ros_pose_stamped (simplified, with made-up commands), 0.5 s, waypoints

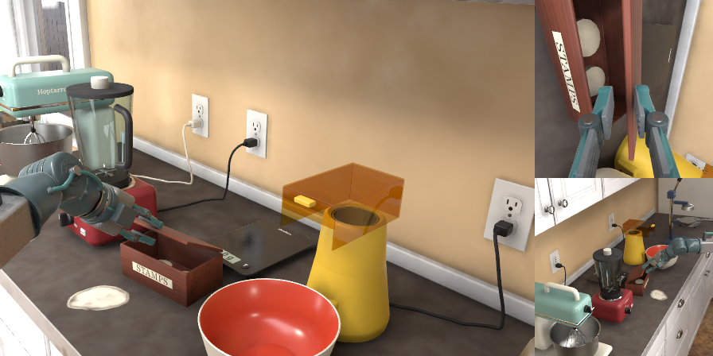R 789 445 129, 76 12 -64, 63 10 77, 20. Camera 340 -292 555, 67 66 -35, 71 -70 4
pose: {position: {x: 0.7891, y: 0.4452, z: 0.1289}, orientation: {x: 0.588, y: 0.690, z: 0.321, w: 0.274}}
gripper: {position: 0.0201}

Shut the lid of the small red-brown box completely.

pose: {position: {x: 0.7746, y: 0.4438, z: 0.0829}, orientation: {x: 0.547, y: 0.643, z: 0.408, w: 0.347}}
